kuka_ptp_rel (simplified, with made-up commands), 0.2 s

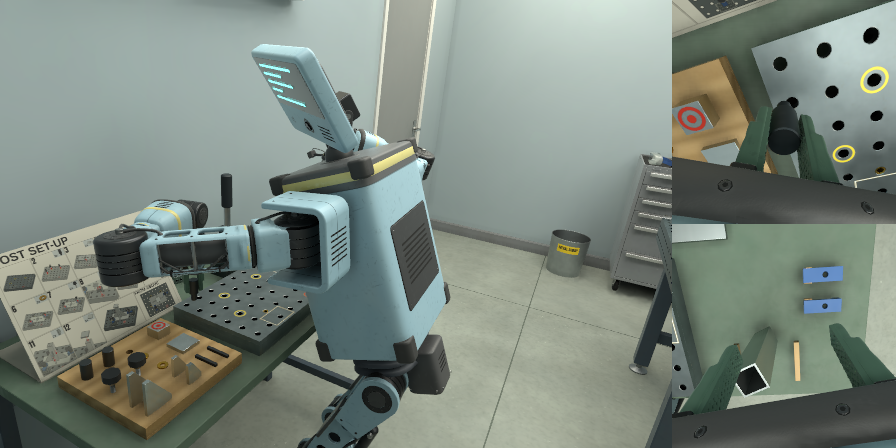R joints 114 94 -79 128 95 -94 27, 344 -437 210, 14 1 -99, 13 -99 1, 82. L joints 104 42 -91 118 83 -87 44, 415 164 88, 0 0 -100, -53 -85 0, 24. Torso joints 457. Base. Camera -402 1018 719, 40 -85 -35, -89 -45 6

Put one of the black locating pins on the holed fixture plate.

R: PTP_REL {A1 -0.24, A2 -0.03, A3 -0.26, A4 -0.03, A5 -0.19, A6 0.24, A7 -0.02}
L: PTP_REL {A1 -0.61, A2 -8.08, A3 -0.05, A4 -2.69, A5 -0.47, A6 -0.43, A7 5.39}
L: GRIP(0.6)
SET_torso({t1 1.2})
